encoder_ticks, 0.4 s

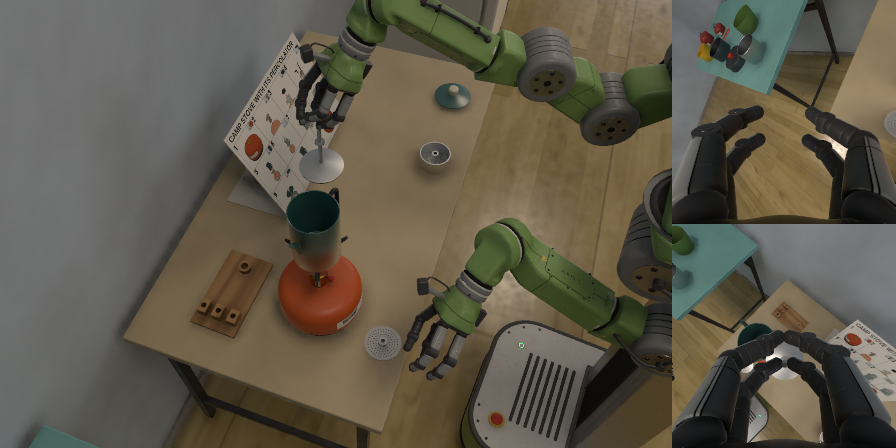R joints -22 55 60 7 50 -112 105, 684 117 562, 36 41 -84, 75 -66 0, 0, tips 19 -6 146, 18 7 146, -18 10 147, -18 -9 147. L joints -2 -68 80 101 -8 -113 138, 356 367 330, 25 70 -67, 43 -70 -57, 45, tips 19 31 146, 18 -30 146, -18 -30 147, -18 30 147. Torso joints 749. Base. Camera 281 800 1382, 26 -50 -83, -90 -43 -3
1792,2673,2730,2132,2618,776,3238,0,19,-6,146,18,7,146,-18,10,147,-18,-9,147,2029,1276,2956,3197,1961,761,3620,45,19,31,146,18,-30,146,-18,-30,147,-18,30,147,749,0,0,2048

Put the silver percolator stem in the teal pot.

1737,2634,2793,2126,2607,760,3283,0,19,-3,145,18,3,144,-18,3,144,-18,-2,144,2029,1277,2957,3195,1961,761,3620,45,19,30,146,18,-30,146,-18,-30,147,-18,30,147,749,0,0,2048
